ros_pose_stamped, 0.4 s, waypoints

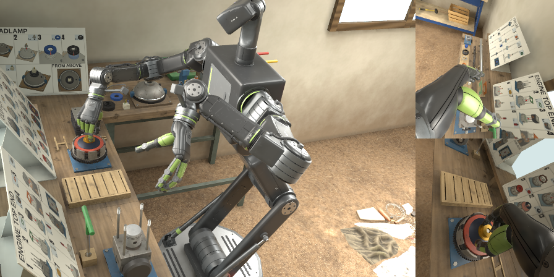R 474 -216 110, -1 0 -100, 59 81 -1, 21, tips 16 23 124, 16 74 126, 6 43 74, -10 40 66, -21 39 60. L 472 390 431, 80 -3 -60, 19 -94 29, 96, tips 15 12 123, 21 -106 124, 4 -106 125, -13 -107 122, -28 -104 102. Base. Camera 808 1262 1186, -40 -72 -57, -91 40 14
right_pose: {position: {x: 0.4744, y: -0.2160, z: 0.1105}, orientation: {x: -0.309, y: -0.951, z: 0.003, w: 0.004}}
right_gripper: {position: 0.0212}
right_thumb: {thumb_x: 0.0156, thumb_y: 0.0227, thumb_z: 0.1242}
right_index: {index_x: 0.0162, index_y: 0.0743, index_z: 0.1256}
right_middle: {middle_x: 0.0063, middle_y: 0.0434, middle_z: 0.0740}
right_ring: {ring_x: -0.0101, ring_y: 0.0401, ring_z: 0.0658}
right_little: {little_x: -0.0210, little_y: 0.0394, little_z: 0.0596}
left_pose: {position: {x: 0.4718, y: 0.3898, z: 0.4313}, orientation: {x: 0.883, y: 0.151, z: 0.435, w: 0.092}}
left_gripper: {position: 0.0960}
left_thumb: {thumb_x: 0.0150, thumb_y: 0.0120, thumb_z: 0.1231}
left_index: {index_x: 0.0211, index_y: -0.1057, index_z: 0.1242}
left_middle: {middle_x: 0.0040, middle_y: -0.1062, middle_z: 0.1253}
left_ring: {ring_x: -0.0126, ring_y: -0.1069, ring_z: 0.1215}
left_little: {little_x: -0.0282, little_y: -0.1044, little_z: 0.1022}
base: {forward: 0.0000, left: 0.0000, turn_left: 0.000}

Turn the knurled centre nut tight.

right_pose: {position: {x: 0.5039, y: -0.2003, z: 0.1081}, orientation: {x: -0.311, y: -0.950, z: 0.005, w: 0.004}}
right_gripper: {position: 0.0198}
right_thumb: {thumb_x: 0.0157, thumb_y: 0.0220, thumb_z: 0.1243}
right_index: {index_x: 0.0152, index_y: 0.0703, index_z: 0.1251}
right_middle: {middle_x: 0.0062, middle_y: 0.0435, middle_z: 0.0741}
right_ring: {ring_x: -0.0102, ring_y: 0.0401, ring_z: 0.0657}
right_little: {little_x: -0.0211, little_y: 0.0394, little_z: 0.0594}
left_pose: {position: {x: 0.4762, y: 0.3880, z: 0.4299}, orientation: {x: 0.884, y: 0.151, z: 0.434, w: 0.091}}
base: {forward: 0.0002, left: 0.0000, turn_left: -0.001}
